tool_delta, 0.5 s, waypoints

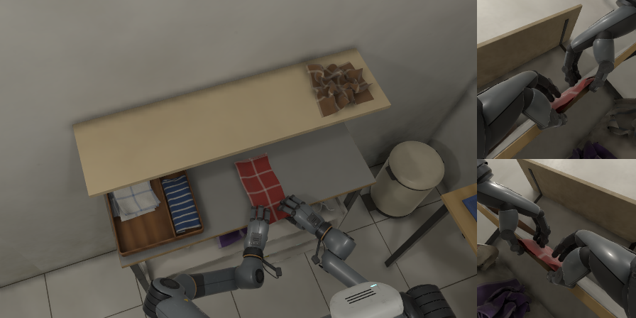R 198 1497 616, -54 68 49, -50 -73 46, 31, tips 17 24 123, 26 71 124, 6 73 124, -15 72 121. L 120 1501 596, 10 64 76, -10 77 -64, 37, tips 17 -20 124, 26 -73 124, 6 -75 124, -15 -73 121. Base. Camera 1501, 2 88 48, 100 -3 0

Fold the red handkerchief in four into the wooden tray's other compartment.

R500501496502500500494t500502501i500497500m500497500r500496500 L500498495495500500479t500489499i499507499m500508499r500509500 B500500500
